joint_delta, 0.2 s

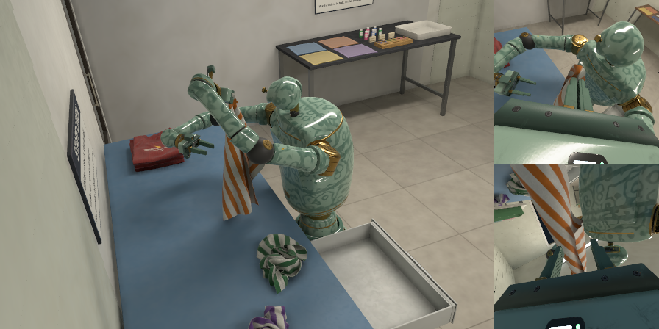R joints 95 41 -83 74 -54 124 -133, 463 -139 1085, -68 73 -9, -73 -68 0, 51. L joints 127 16 -57 60 -78 139 -99, 383 38 1363, -59 -59 -56, -71 70 1, 2. Torso joints 249. Base. Camera 749 1518 1986, -23 -83 -51, -94 32 -9

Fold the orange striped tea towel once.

R513460494487467546471493 L507492488482492531458499 B500500500
